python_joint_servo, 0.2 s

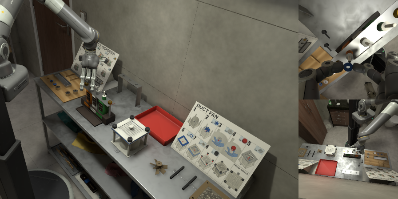R joints -8 55 -61 117 48 62 68, 424 -308 209, 0 1 -100, -100 -10 0, 19, tips 0 -23 158, 30 107 171, 0 20 160, -30 105 172. Torso joints 937. Base. Camera -779 -708 978, 82 2 -57, 11 -99 13
arm.servo_j([-0.147, 0.951, -1.070, 2.036, 0.835, 1.080, 1.179])
arm.gripper.move(0.019)
arm.move_thumb(0.000, -0.023, 0.158)
arm.move_index(0.030, 0.107, 0.171)
arm.move_middle(0.000, 0.020, 0.160)
arm.move_ring(-0.030, 0.105, 0.172)
torso.move(0.937)
base.move(0.000, 0.000, 0.000)

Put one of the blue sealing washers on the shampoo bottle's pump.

arm.servo_j([-0.126, 0.967, -1.056, 2.034, 0.859, 1.062, 1.163])
arm.gripper.move(0.005)
arm.move_thumb(0.000, -0.020, 0.157)
arm.move_index(0.030, 0.112, 0.167)
arm.move_middle(0.000, 0.016, 0.158)
arm.move_ring(-0.030, 0.111, 0.168)
